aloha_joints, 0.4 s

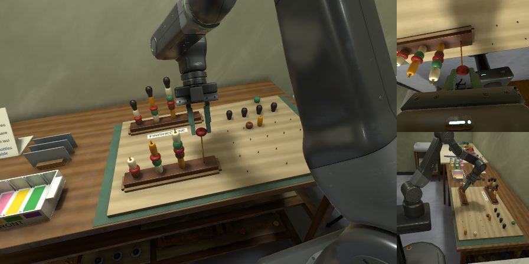R joints -20 43 77 14 87 25, 477 139 173, -49 8 -87, -16 -99 0, 31. Torso joints 472. Base. Camera 16 243 533, 77 -16 -61, -27 -96 -9
[-0.343, 0.744, 1.339, 0.244, 1.526, 0.440, 0.28, 0.472, 0.000, 0.000, 0.000]

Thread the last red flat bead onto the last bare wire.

[-0.343, 0.847, 1.373, 0.248, 1.392, 0.406, 0.24, 0.472, 0.000, 0.000, 0.000]
